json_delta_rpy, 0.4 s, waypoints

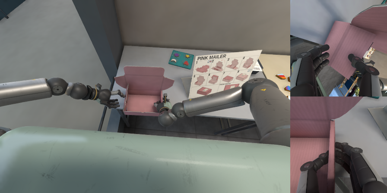R 450 -94 32, 71 -4 -70, 6 -99 11, 4, tips 0 -25 143, 23 -2 146, 0 -4 145, -23 -6 144. L 407 185 115, 23 -63 -74, 40 -64 66, 50, tips 0 35 145, 23 -33 147, 0 -33 147, -23 -33 147. Base. Head 4 62. Camera 117 6 726, 47 3 -88, 7 -100 0

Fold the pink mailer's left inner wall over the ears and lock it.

{"right": {"position": {"x": 0.1, "y": -0.4, "z": -5.3}, "rotation": {"roll": -0.7, "pitch": -0.8, "yaw": 0.1}, "grip": 0.00, "thumb": {"thumb_x": 0.0, "thumb_y": 19.9, "thumb_z": -7.7}, "index": {"index_x": 0.0, "index_y": -12.5, "index_z": -6.7}, "middle": {"middle_x": 0.0, "middle_y": -10.0, "middle_z": -5.5}, "ring": {"ring_x": 0.0, "ring_y": -7.6, "ring_z": -4.5}}, "left": {"position": {"x": 9.0, "y": -24.1, "z": -7.7}, "rotation": {"roll": 11.8, "pitch": -7.6, "yaw": -10.4}, "grip": 0.41, "thumb": {"thumb_x": 0.0, "thumb_y": 0.7, "thumb_z": -0.5}, "index": {"index_x": 0.0, "index_y": -0.3, "index_z": -0.3}, "middle": {"middle_x": 0.0, "middle_y": -0.1, "middle_z": 0.0}, "ring": {"ring_x": 0.0, "ring_y": -0.1, "ring_z": 0.0}}, "base": {"forward": 0.0, "left": -0.1, "turn_left": 0.0}, "head": {"pan": 0.1, "tilt": -0.1}}
